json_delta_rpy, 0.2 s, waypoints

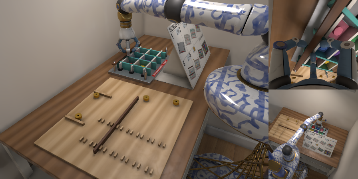R 681 -163 58, -7 -1 -100, -100 -1 7, 40, tips 0 -28 132, 24 14 132, -24 14 133. Base. Camera 170 684 522, 40 -70 -59, -87 -48 -2

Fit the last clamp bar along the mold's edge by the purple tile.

{"arm": {"position": {"x": 0.3, "y": 3.1, "z": 22.1}, "rotation": {"roll": 0.2, "pitch": 0.0, "yaw": 2.5}, "grip": 0.24, "thumb": {"thumb_x": 0.0, "thumb_y": 4.0, "thumb_z": 0.0}, "index": {"index_x": -3.0, "index_y": -1.5, "index_z": 0.0}, "middle": {"middle_x": 4.0, "middle_y": -2.5, "middle_z": -1.0}}, "base": {"forward": 0.0, "left": 0.1, "turn_left": 0.0}}
